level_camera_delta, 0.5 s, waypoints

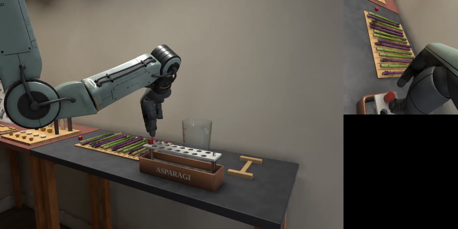R -73 207 826, 1 100 5, -32 -4 95, 14, tips 19 32 149, 20 80 150, 8 52 89, -13 49 79. Base. Camera 354, 0 18 98, 100 0 0

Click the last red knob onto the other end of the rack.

R475479528499504501501t500500499i500500500m500500500r500500500
